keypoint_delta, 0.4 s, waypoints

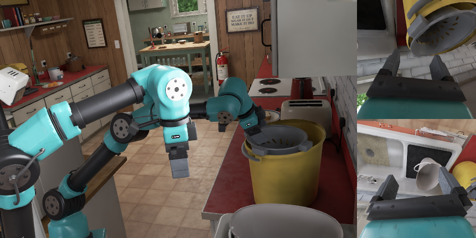R -43 369 705, 0 100 0, -3 0 100, 94. L 227 466 1041, 49 85 19, 20 -32 93, 70. Camera 824, -4 35 94, 99 12 0

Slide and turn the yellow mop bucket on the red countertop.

R500500500 L515527485502499500500501501
